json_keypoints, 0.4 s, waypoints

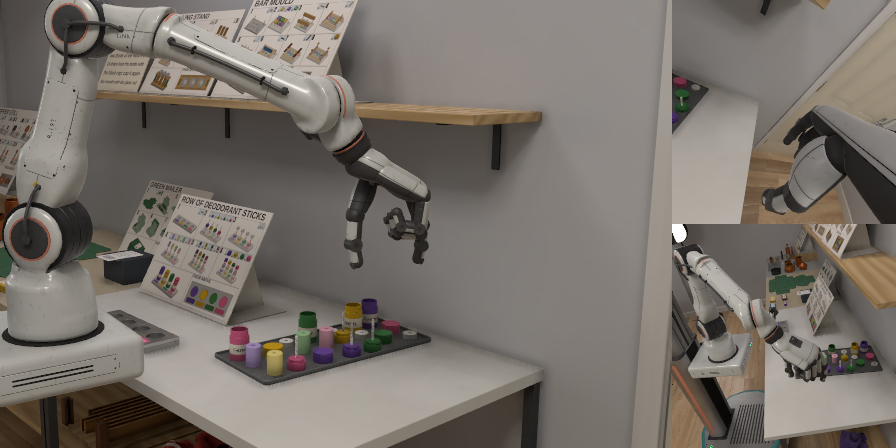R 528 -352 311, 0 2 -100, 97 -26 -1, 62, tips 22 9 177, 22 123 178, 9 62 105, -14 57 94, -30 55 85. Base. Camera -337 -1416 626, 57 80 -19, 82 -58 1
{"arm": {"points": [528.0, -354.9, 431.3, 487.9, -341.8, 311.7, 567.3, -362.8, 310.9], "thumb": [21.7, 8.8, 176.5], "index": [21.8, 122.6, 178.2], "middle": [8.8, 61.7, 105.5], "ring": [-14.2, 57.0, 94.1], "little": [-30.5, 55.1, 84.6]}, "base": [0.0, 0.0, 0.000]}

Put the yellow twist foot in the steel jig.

{"arm": {"points": [587.1, -271.8, 418.7, 562.4, -258.4, 298.6, 615.7, -279.5, 298.9], "thumb": [21.6, 26.7, 176.5], "index": [21.8, 103.4, 178.1], "middle": [8.8, 61.7, 105.4], "ring": [-14.6, 57.5, 94.2], "little": [-30.2, 55.1, 84.6]}, "base": [0.5, -0.2, 0.000]}
